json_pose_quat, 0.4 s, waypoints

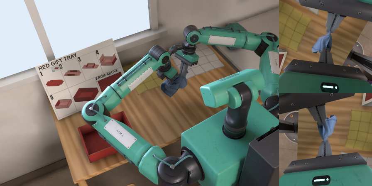R 540 -132 941, -6 29 -95, 99 16 -1, 3. L 529 -55 942, 5 -29 -95, -98 -17 0, 2. Base. Camera -402 553 2040, 63 -29 -72, -51 -86 -9
{"right": {"position": [0.540, -0.132, 0.941], "rotation": [0.118, -0.642, -0.752, -0.095], "gripper": 0.003}, "left": {"position": [0.529, -0.055, 0.942], "rotation": [0.097, 0.757, -0.636, 0.117], "gripper": 0.002}, "base": [0.000, 0.000, 0.000]}

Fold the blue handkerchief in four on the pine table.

{"right": {"position": [0.543, -0.155, 0.922], "rotation": [0.111, -0.673, -0.724, -0.099], "gripper": 0.001}, "left": {"position": [0.540, -0.077, 0.922], "rotation": [0.101, 0.730, -0.667, 0.110], "gripper": 0.001}}
